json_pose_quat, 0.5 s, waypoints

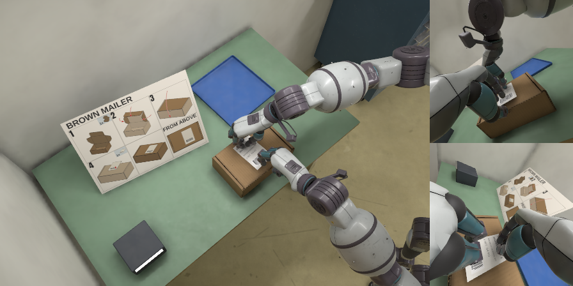R 868 -92 102, 1 0 -100, 97 25 1, 1, tips 22 50 151, 30 70 153, 6 71 153. L 767 -26 121, 35 -22 -91, -77 48 -41, 22, tips 21 -37 153, 30 -79 154, 6 -79 154. Base. Camera 817 482 1245, 12 -43 -90, -97 -26 -1
{"right": {"position": [0.868, -0.092, 0.102], "rotation": [0.003, 0.611, 0.792, 0.004], "gripper": 0.001, "thumb": [0.022, 0.050, 0.151], "index": [0.030, 0.070, 0.153], "middle": [0.006, 0.071, 0.153]}, "left": {"position": [0.767, -0.026, 0.121], "rotation": [0.103, -0.475, 0.854, -0.183], "gripper": 0.022, "thumb": [0.021, -0.037, 0.153], "index": [0.030, -0.079, 0.154], "middle": [0.006, -0.079, 0.154]}, "base": [0.000, 0.000, 0.000]}

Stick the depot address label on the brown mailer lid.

{"right": {"position": [0.840, -0.075, 0.097], "rotation": [0.003, 0.611, 0.792, 0.003], "gripper": 0.010, "thumb": [0.022, 0.043, 0.153], "index": [0.030, 0.073, 0.154], "middle": [0.006, 0.074, 0.154]}, "left": {"position": [0.785, 0.031, 0.148], "rotation": [0.111, -0.473, 0.850, -0.201], "gripper": 0.062, "thumb": [0.021, -0.016, 0.153], "index": [0.030, -0.101, 0.154], "middle": [0.006, -0.101, 0.154]}}
